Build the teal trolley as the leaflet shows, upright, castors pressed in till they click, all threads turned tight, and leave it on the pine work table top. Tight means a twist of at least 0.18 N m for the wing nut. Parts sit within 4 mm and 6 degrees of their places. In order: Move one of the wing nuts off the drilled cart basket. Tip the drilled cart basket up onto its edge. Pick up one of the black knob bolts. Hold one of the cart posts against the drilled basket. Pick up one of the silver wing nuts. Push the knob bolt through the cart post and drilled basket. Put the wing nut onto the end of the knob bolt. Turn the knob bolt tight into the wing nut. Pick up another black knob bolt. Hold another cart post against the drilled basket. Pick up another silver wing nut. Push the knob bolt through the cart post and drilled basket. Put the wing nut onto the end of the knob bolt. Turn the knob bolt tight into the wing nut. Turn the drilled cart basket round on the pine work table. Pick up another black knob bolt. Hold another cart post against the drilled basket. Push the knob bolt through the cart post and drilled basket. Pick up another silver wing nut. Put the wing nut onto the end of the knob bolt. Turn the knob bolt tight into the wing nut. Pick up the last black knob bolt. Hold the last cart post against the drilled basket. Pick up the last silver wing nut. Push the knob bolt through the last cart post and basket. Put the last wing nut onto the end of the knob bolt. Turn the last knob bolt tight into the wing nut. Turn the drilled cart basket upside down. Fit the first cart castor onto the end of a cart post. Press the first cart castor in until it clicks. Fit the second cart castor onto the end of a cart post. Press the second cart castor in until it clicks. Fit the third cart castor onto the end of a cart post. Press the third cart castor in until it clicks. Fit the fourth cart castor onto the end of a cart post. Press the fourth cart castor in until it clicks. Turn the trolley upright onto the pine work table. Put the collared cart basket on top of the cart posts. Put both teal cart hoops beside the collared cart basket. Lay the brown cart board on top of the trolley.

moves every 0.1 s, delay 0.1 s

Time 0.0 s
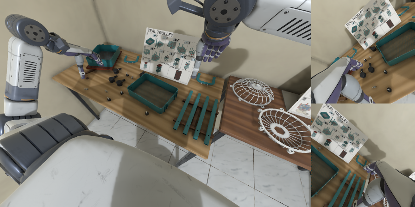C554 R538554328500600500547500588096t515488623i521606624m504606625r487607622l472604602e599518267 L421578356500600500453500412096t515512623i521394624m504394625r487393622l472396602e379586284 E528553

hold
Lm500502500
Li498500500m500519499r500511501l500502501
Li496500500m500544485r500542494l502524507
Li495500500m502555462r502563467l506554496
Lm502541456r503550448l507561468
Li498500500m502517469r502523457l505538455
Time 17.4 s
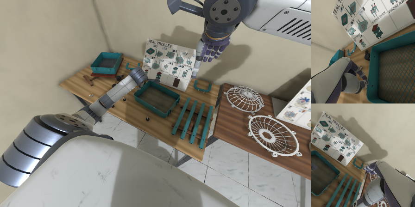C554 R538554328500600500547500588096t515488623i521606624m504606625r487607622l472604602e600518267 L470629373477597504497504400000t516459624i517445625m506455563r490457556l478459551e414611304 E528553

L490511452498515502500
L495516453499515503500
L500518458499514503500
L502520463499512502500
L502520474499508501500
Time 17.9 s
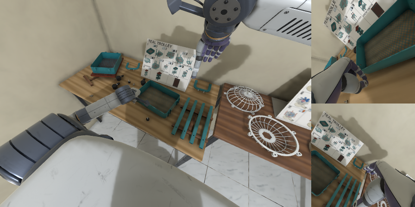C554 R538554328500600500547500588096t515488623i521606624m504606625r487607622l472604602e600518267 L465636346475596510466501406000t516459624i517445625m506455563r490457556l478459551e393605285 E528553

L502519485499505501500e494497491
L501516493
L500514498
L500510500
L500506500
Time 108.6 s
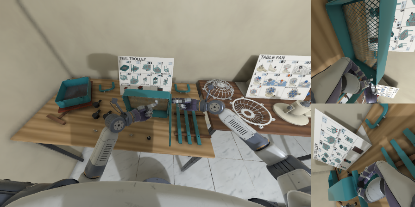C550 R527616350400501508506571571014t515531624i524560625m506560625r490543556l478542551e615605257 L500612337590478537500413450000t515460624i516446625m506456567r490458559l478459554e426636238 E505549

L520515512498499494500t501492497r500499498e500500512
L512508517m500499498r500499498l500499498e501499518
L507503519
L506501517t501495498i501506498
L504500512t501497499i501504499m500501501r500501501l501501501e502499514
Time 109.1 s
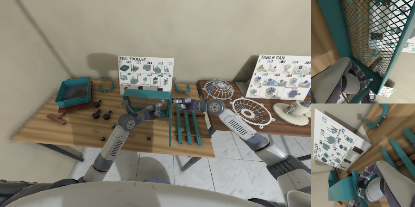C550 R527616350400501508506571571014t515531624i524560625m506560625r490543556l478542551e615605257 L509617346588472539494413452000t515460624i516446625m506455564r490457556l478458551e429636245 E505549

L502501508m500501503r500501502l501501502e496498511
L501500504t501496499m500501503r500501503l501501503e496499506
Lm500501503
hold
hold
L500500501
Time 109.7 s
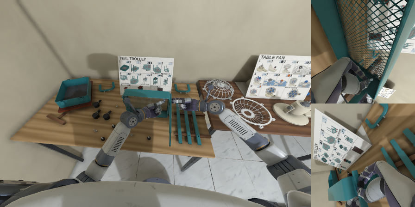C550 R527616350400501508506571571014t515531624i524560625m506560625r490543556l478542551e615605257 L510617348588473539494413452000t516461624i517446626m506457568r490458560l479459554e428635248 E505549

L502501501
L505501501
L507501501500499501500e502499504
L507501501e499499505
L506501500e498499505
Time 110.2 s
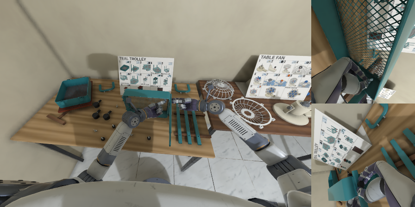C550 R527616350400501508506571571014t515531624i524560625m506560625r490543556l478542551e615605257 L512618349588473540495413452000t516461624i517446626m506457568r490458560l479459554e429635249 E505549

L504500500e499499503
L502499500
L501500500
hold
hold
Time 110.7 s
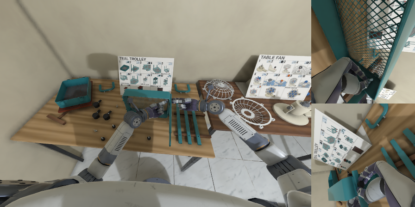C550 R527616350400501508506571571014t515531624i524560625m506560625r490543556l478542551e615605257 L514618349588473540495413452000t516461624i517446626m506457568r490458560l479459554e429635251 E505549

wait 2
L501500500
L502500499500499500500
L502500499
L502500499e499500501
Rt500510498m500497499 L503500500501500501500e496499504
L503500500e495498505
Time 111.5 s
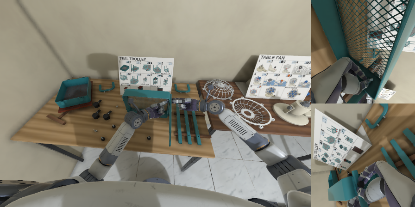C550 R527616350400501508506571571014t515531624i524560625m506560625r490543556l478542551e615605257 L515618348588473540496413452000t516461624i517446626m506457568r490458560l479459554e430635250 E505549

L502500500500500500500e495498505
L501500500e497499503
L501500500e500500501
Le501500500
hold
hold
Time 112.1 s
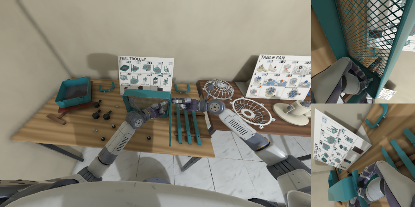C550 R527616350400501508506571571014t514531624i524560625m506560625r490543556l478542551e615605257 L516618348588474540496413451000t516460624i517446626m506457568r490458560l479459554e428634252 E505549

R499500500488500501500 Lt501494499i501506498
R499500500474500502500 Lt501493498i501507497m500499499r500500499l500500499
R499500501462500503500e498484526 Lt501492498i501507497m500499498r500499498
R499500501455500503500 Lt501491497i501507497m500500497l500499498
R499500500451500503500t503510497m500496498 Lt500491497m500500497r500499498
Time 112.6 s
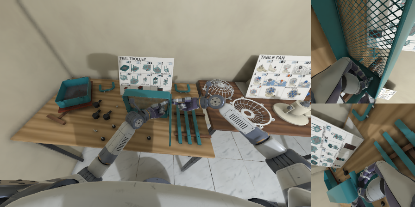C550 R527616350400500508504590543014t514531624i524560625m506561625r490543556l478542551e615601263 L516618348588474540496413451000t516461625i517447625m506456567r490458559l478459553e428634252 E505549

R499500500450500504500 Lr500499498l500499498
R499500500451500504500 Lm500499498
R499500500450499504500
R499500500451499504500
R499500500451500503500
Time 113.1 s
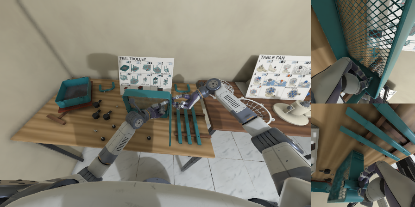C550 R527616350400500508497590456014t514531624i524560625m506560625r490543556l478542551e606596280 L516618348588474540496413451000t517461625i517447625m506455563r490457556l478458551e428634252 E505549

R499500500459500503500
R499500500469499503500
R499500500482499502500 L501500500
R499500500493500500500
hold
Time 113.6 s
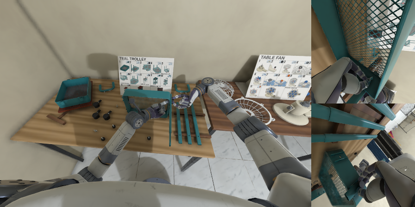C550 R527616350400500507494544410014t514531624i524560625m506561625r490543556l478542551e594594290 L516618348588474540496413451000t517461625i517447625m506455563r490457556l478458551e428634252 E505549

R499501500500500500500
R499501500
Rt503508498i499496499m500497499
R500500499500501500500t501503500i500499500m500499500
R500500498502502501500t500499500i500501500m500501500 Lt499491497
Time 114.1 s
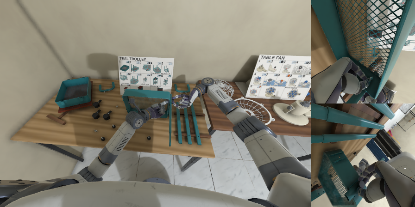C550 R527616350400501508493543410014t514531624i524560625m506561625r490543556l478542551e593594291 L516618348588474540496413451000t517461625i517447625m506455563r490457556l478458551e428634252 E505549

R500500499513502500500t500497500i500503500m500503500
R500500500527501498500t500496500i500504500m500504500e521499487
R501500500540501496500 Lt499492497i500506498
R501500500549500495500t500499500i500502500 Lt500494498i500505499m500500501l501500501
R501499500553500494500i500503500m500502500r500499501l500500501 Lm500501502r500501501
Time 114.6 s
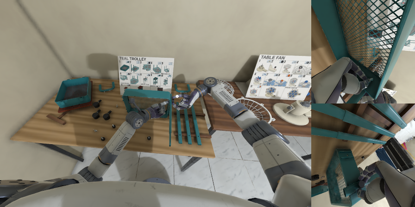C550 R527616350401500510493572431022t514527624i524564625m506564625r490543556l478542551e602595284 L516618348588474540496413451000t515460624i517446625m506455563r490457556l478458551e428634252 E505549

R501500500553500494500t501501500m500502500r500498504l501498503 L500500500i501506498l501501502
R501500500553500495500t501500500i500502500l501498506 Lr500501501l500501501
R500500500553501495500i500501500r500498506l500499503
R500499500552501495500r500500504l501498503
R501499500552501495500m500501500r500500504l501498503e508514466
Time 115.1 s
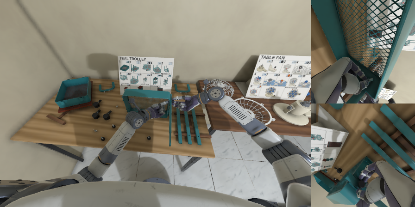C550 R527616350400500509502597525025t515527624i524567625m506567625r490541560l478540556e614600266 L516618348588474540496413451000t515460624i516446625m507456565r490458558l478459552e428634252 E505549

R501500500547501496500r500500502
R501501500543501496500r500500502
R500501500538500497500r500500502l500501501
R499501500535500497500
R499501501533501497500e463541477
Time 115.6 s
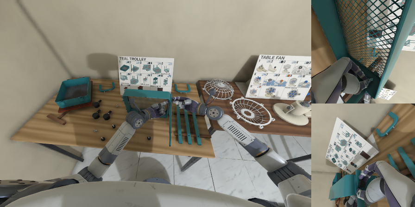C550 R527615350400500509508544589026t515527624i524567625m506568625r490541565l479538559e614609252 L516618348588474540496413451000t515460624i516446625m507456565r490458558l478459552e428634252 E505549

R499501501531501497500e443550475 Li501506498
R500502500532501497500e431547479
R500501499534500497500 Lt500493498i501507498
R500501500534500496500
R500501500534500496500
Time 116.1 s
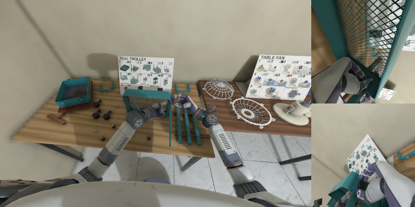C550 R527615350400500510510484598026t515527624i524567625m506568625r490541566l479539559e586631241 L516618348588474540496413451000t515460624i516446625m507456565r490458558l478459552e428634252 E505549

R499501500532500497500e476504513
R499500500522500498500
R501500500509500499500
Re502499501 Lt501493498i501507497m500500499
Lr499499499l500499499
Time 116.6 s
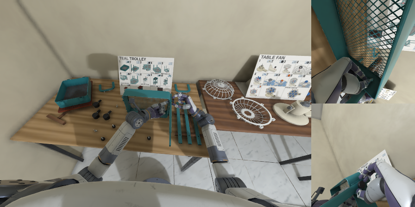C550 R527615350400500510508443581026t515527624i524567625m506567625r490541566l479539559e573633246 L516618348588474540496413451000t515460624i516446626m507456565r490458558l478459552e428634252 E505549

hold
Rt500503500i500497500m500497500 Lt501492497
Rt500504500i500495500m500496500
Ri500495500m500496500
Rt500504500i500495500m500496500
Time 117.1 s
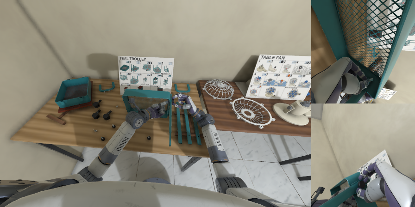C550 R527615350400500510508443581020t515529624i524563625m506564625r490541566l479539559e574633246 L516618348588474540496413451000t515460624i516446625m507456564r489457557l478458552e428634252 E505549

Ri500495500m500496500
Rt500499500i500495500m500495500
Rt501503499i499499499m500499499
Rt501508498i499498499m500498499r500500498l500500499 Lt501495499i501505499m500499499
Rt501514496i499497498m500497498r500500497l500500497 Lt501496499i501504499m500500501r500501501l501501501
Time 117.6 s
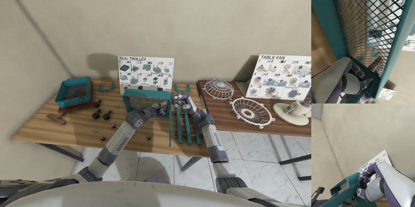C550 R527615350400500510508443582016t515530624i524560625m506561625r490541566l479539559e574633246 L516618348588474540496413451000t515460624i516446625m507456564r489457557l478458552e428634252 E505549

Rt501512497 Lm500500502r500501502l501501502
Ri499494498m500495498r500500497l501501497 Lt501496499m500501503
Rr500500497 Lr500500502l501500502
R500500501499500500500l501501498
R500500501489500501500r500500497l500500498
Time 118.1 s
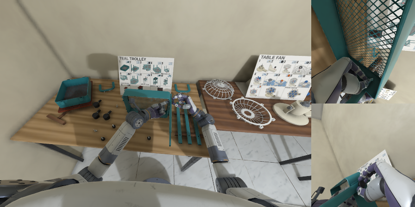C550 R527616350400500510508443582014t515532624i524560625m506562625r490541561l479540555e574633246 L516618348588474540496413451000t515460625i517446626m507456567r490458559l479459554e428634252 E505549

R500499500477500502500
R500500499469500503500r500501497l500500498
R500500500466500504500e556479497
R500500500464500504500
R499500500466500503500m500494498r499501498l500501499
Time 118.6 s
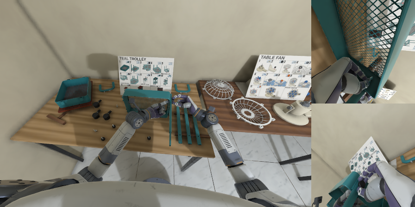C550 R527615350400500510510489599014t514532624i524560625m506562625r491541557l479540552e591628243 L516618348588474540496413451000t516461625i517447625m507456567r490458560l479459554e428634252 E505549

R499500500469500503500
R499500499470500503500 Lt499493498m500500501
R500500499468500503500e535448528 Lt499492497i500505498
R500501500466500503500 Lt499491497i500506498m500500499r500500499l500500499
R500501500464500504500 Lt500490497i501507498m500499498r500500498l500500498
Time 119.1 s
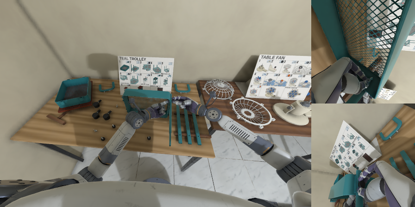C550 R527615350401500510509552585014t514532624i524560625m506562625r490542556l478541551e621598257 L516618348588474540496413451000t516461625i516447625m507456567r490458560l479459554e428634252 E505549

R500500500460500504500e504478521 Lm500500497r500499497
R500500501453499505500 Li501507497m500499497l500499498
R500500501448499505500 Lr500499498
R500500500447499505500
R500500500447499505500
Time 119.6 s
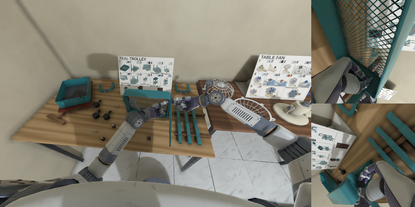C550 R527615350401500510502597523014t514532624i524559625m506562625r490542556l478541551e620590268 L516618348588474540496413451000t516461625i517447625m507455564r490457557l478458552e428634252 E505549

R500500500447499506500e478492533
R499500500447500506500
R500499500447499505500
R500499499451499505500
R499500500458499505500
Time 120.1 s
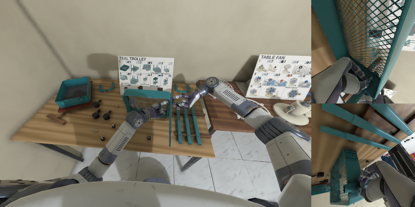C550 R527615350401500510493572431014t514532624i524559625m506562625r490542556l478541551e608587284 L516618348588474540496413451000t516461625i516447625m507455563r490457556l478458551e428634252 E505549

R500500500470500504500
R500500499485500502500
R500500499
Rt503511497i499496499r500501500
hold
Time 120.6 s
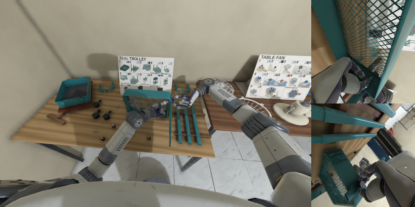C550 R527615350401500510491542410014t514532624i524559625m506562625r490542556l478541551e599588291 L516618348588474540496413451000t516461625i516447625m507455563r490457556l478458551e428634252 E505549

Rt502507498i500497499m500496498
Rt500501500i500499500m500499500r500499500
R500500500505500499500t500498500i500502500m500502500
R500500500517500498500t500496500i500504500m500504500
R500500500531500497500t500496500i500505500m500505500e523494486
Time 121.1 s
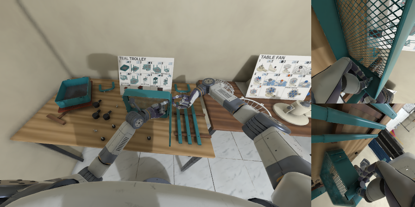C550 R527615350401500510491553416018t514529624i524562625m506564625r490542556l478541551e601588289 L516618348588474540496413451000t515460625i516447625m507455563r490457556l478458551e428634252 E505549

R500500500543500496500 Lt499492497i501506498m500500499l500500499
R501500500550500495500t500499500m500503500 Lt500495498i501504499m500500501l501500500
R501500500552501494500 Lt500496498i501503499m500501502r500501502l501501502
R500499500553501494500i500502500r500499502l500499502 Lm500501503r500501503
R500499499552500494500r500499504l500499503 Lm500501503l500501502
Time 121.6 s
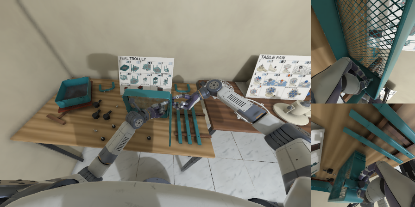C550 R527615350401500510498598480025t514527624i524565625m506568625r490542556l478541551e614587278 L516618348588474540496413451000t515460624i517446625m507456565r490458558l479459552e428634252 E505549

R501500500554500494500e519507467
R501500500553501495500r500499506l501499505
R501500500550501495500t501500500
R501501500542501496500r500500504l501499504
R500501500536501497500r500500502l500500502
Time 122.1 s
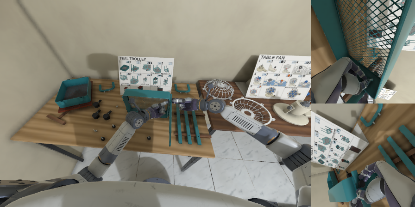C550 R527615350400500510507572569026t515527624i524567625m506568625r490540564l479539558e622593262 L516618348588474540496413451000t515460624i517446625m507456567r490458559l478460554e428634252 E505549

R499501500533500497500r500500502 Lt501496499m500500501r500501501l501500501
R499500500531500497500r500500501l500500501e477542476
R499501501531500497500i499501500e459559469
R499502500530500497500e443564468
R500502500531501497500
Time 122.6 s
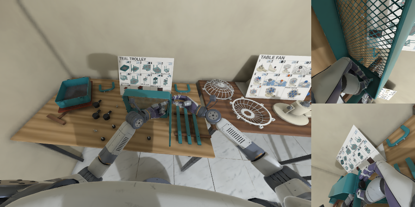C550 R527615350400501510509518598026t515527624i524567625m506568625r490540566l479539560e612612250 L516618348588474540496413451000t515460624i517446625m507456568r490459560l479460554e428634252 E505549

R500502500532501497500
R500501500533500497500
R500500499534500497500
R499500499534500497500i501500500m500499500e457511510
R499501500527500498500e479502512
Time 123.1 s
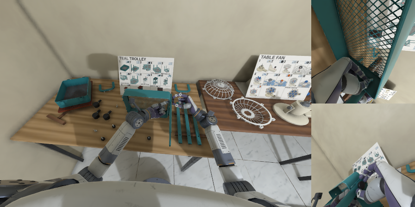C550 R527615350401500511510458590026t515527624i523568625m506568625r490540566l479539560e580632242 L516618348588474540496413451000t515460624i517446625m507456568r490459560l479460555e428634252 E505549

R500500501514500499500
hold
hold
hold
Lt502494498i500506498
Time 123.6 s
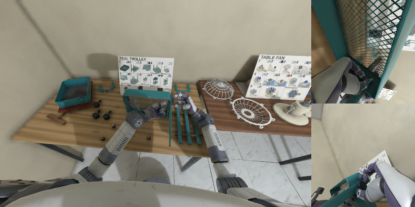C550 R527615350401500511509442581026t515527624i524568625m506567625r490540566l479539560e575633246 L516618348588474540496413451000t515460624i517446625m507456568r490459560l479460555e428634252 E505549

Lt502489496i501511496
Lt503484494i503516493m500500498r500499498l500500499
Lt503484494m500500497l500499498
Lr500499497
Lm500500497l500499498
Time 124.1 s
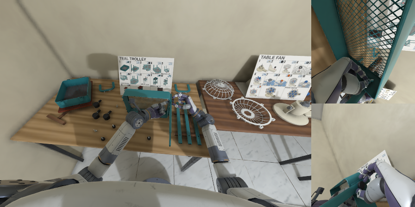C550 R527615350401500510509442581026t515527624i524568625m506567625r490540566l479539560e575633246 L516618348588474540496413451000t516459624i520447625m507456565r490458558l478459553e428634252 E505549

Lm500499498r500499498
hold
Rt500504500i500495500m500495500
hold
Rt500504500i500495500m500495500
Rt500499500i500495500m500495500 Lt504484494i499515493m500500499l500500499
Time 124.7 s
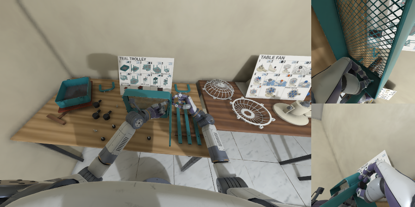C550 R527615350401500510509442581020t515529624i524564625m506563625r490540566l479539560e575633246 L516618348588474540496413451000t516459624i520447625m507455563r490457556l478458551e428634252 E505549

Ri500495500m499500500
Ri500495500m500501500
Ri499495500 Lt505484494i503514494
Rt500503499i499499499m500498499
Rt500508499i499498499m500496499r500500498l500500498
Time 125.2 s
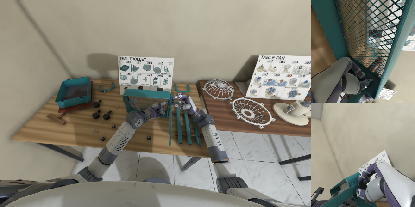C550 R527615350401500511509442581018t515527624i524558626m506563626r490540566l479539560e575633246 L516618348588474540496413451000t516459624i517447625m507455562r490457556l478458551e428634252 E505549

Rt500507499r500500497
Rr500500497l501500497
Rt500506498i499496498m500496498r500500497
Rt501507498i499495498r500500497l501501498
Rr500500497l500500498
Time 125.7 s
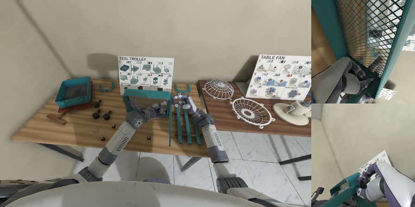C550 R527615350401500510509442581015t515530624i524558625m506561625r490540563l479539557e575633246 L516618348588474540496413451000t517459624i518447625m507455562r490457556l478458551e428634252 E505549

R500500500498500500500i499496499r500500497l500500498 L500500500499500500500
R500500500487500501500l500500498 L500499500496500500500
R500501499474500502500 L500499499495500500500
R500500499467500503500t500507498r500501498l500501498 L500499499495500501500
R500500500465500504500e559475500 L500499500496500501500
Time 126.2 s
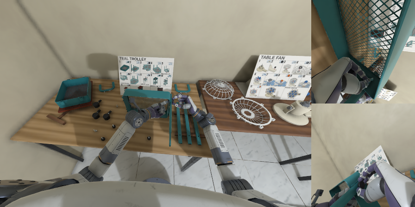C550 R527615350401500510509460591015t515530624i523558625m507561625r490540559l479540554e581632243 L516618348588475541496411455000t517459624i518447625m507455562r490457556l478458551e429634253 E505549

R499500500465500504500t501508498m499495498 L500500501496500500500
R499500500467500503500t502510498i499495498m499494498r499501499l500501499 L500500501496500500500
R499501500469500503500 L500500500497500500500t502482493i501517493
R499501500470500503500t503510498r500501499l500501499 L500500500497500500500t502478491i502520491
R499500499469500503500t503507498i500497499m500496498r500501499 L500500500497501501500t503473488i503525487
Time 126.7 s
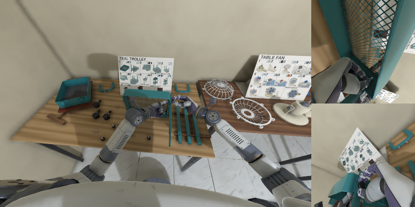C550 R527615350401500510510521597014t514530624i523558625m506561625r490541557l478541552e613610250 L516617348588479543497408462000t518460624i519447625m507455562r490457556l478458551e430634254 E505549

R500501499466500504500r500502499e522451527 L500499500497501501500t503477490i502522489
R501501500465500504500m500496499 L500500500496500500500t504473487i505524487
R500501500462499504500 L500500500496500500500t504468484i506528484
R500501500454499504500 L500499500495500501500t505465481i507531481
R500501500449500505500e492484527 L500499500494500501500t504465481
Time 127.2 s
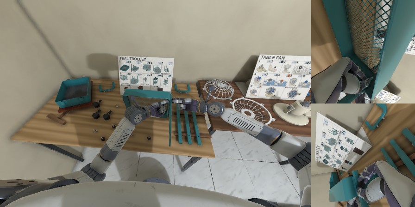C550 R527615350401500511507575566014t515530624i524558625m506561625r490543556l478542551e624589263 L516617348588483544497405468000t518460624i517448625m507455562r490457556l478458551e431634256 E505549

R500500500447500506500 L500499500494500500500
R500499500447499506500t502509498m500495498 L500500500494501500500t503470485i505526486r499499499
R500500500447499506500t502510498i499496499 L500500499494501501500t502478490i504518491m500499499
R500500500446499506500 L500499500494500501500t501484493i502513494
R500500500446499506500m500494498e469499532 L500499500495500500500t501480492i503516493
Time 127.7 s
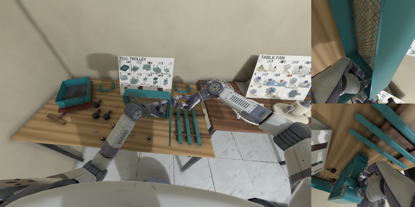C550 R527616350401500511497597474014t515530624i524558625m506561625r490543556l478542551e616583278 L516617348589489545498402478000t517460624i517448625m507455562r490456556l478458551e432633259 E505549

R499499500450499506500t502510497 L500500499495500500500t502478490i504519491m500500501
R499499500459499505500 L500500499494500501500t502477490i504521490e499497508
R500500500470499503500 L500499499495501501500t502473487i505524487
R500500500486500502500t502508498 Lt502472486i505525486
R500500500497500501500t501506499i499497499m500495498 L500500500499500500500t503470485i506527485
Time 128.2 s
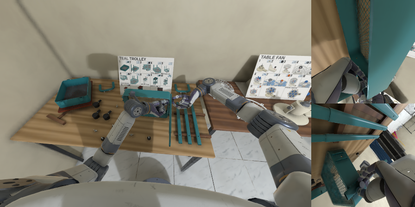C550 R527615350401500510491543410014t515531624i524558625m506561626r490543556l478542551e600585291 L516616347589494545499401489000t517460624i517448625m507454563r489456556l478458550e433632262 E505549

Lt503467483i506529483
Lt503466481i507531481
Rt501504499i499498500m500497499 Lt502471486i505525486m500500499
Rt500501500i500499500m500499500 Lt501479491i504518492m500500498r500499498l500499499
Rt500498500i500502500m500502500 Lt500484494i503514494m500500499r500500499
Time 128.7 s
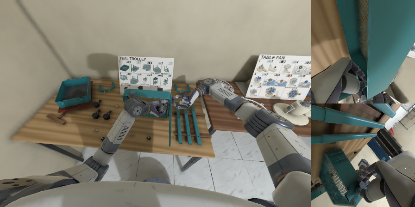C550 R527615350401500510491543410015t515530624i524558626m507561626r490543556l478542551e600585292 L516616348589494546499401489000t517459624i517448625m507454562r489456556l478458550e433632263 E505549

R499500500t500496500i500504500m500504500
Rt500495500i500509500m500506500r500499501l500499501 Ll501500501
Rt500498500i500508500m500505500r500500503l500500503
Rm500504500r500498506l500499503
Ri499501500r500499503l501498506
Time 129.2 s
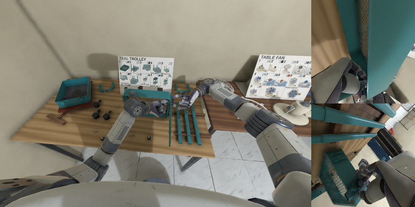C550 R527615350401500510491543410027t515525625i524567626m507567626r490543558l478541553e600585292 L516616348589494546499401489000t516459624i520447625m507454561r490456555l478457550e433632263 E505549

R500500500504500499500r500497504
R500500500516500498500r500498504l500500503
R500500500529500497500m500501500l500500502 Lt503485494i499516493m500501501r500500501l500501501
R500500499540500496500m499500500
R500500499545500495500r500501501e530494476
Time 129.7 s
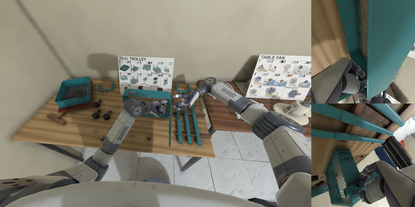C550 R527616350401500510492568427027t515526624i523568626m506568625r490539564l478539559e605584289 L516616348589494546499401489000t515459624i516447625m507455562r490456556l478458551e433632263 E505549

R501500500548500495500r500501501 L500500500
R501500500549500495500m501500500r500501501
R501500500548501495500
R501499500548501495500e520503472
R500500500549501495500m500499500
